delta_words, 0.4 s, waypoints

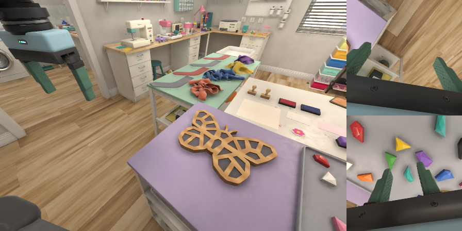R 557 300 -96, -1 100 1, -24 -1 97, 44. L -248 153 271, 0 100 0, -96 0 27, 110. Base. Head 16 40. Camera 439, 0 65 76, 100 0 0

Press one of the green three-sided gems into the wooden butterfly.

R right 16 down 70 near 40 cw 5 L right 0 tipaway 0 B500500500
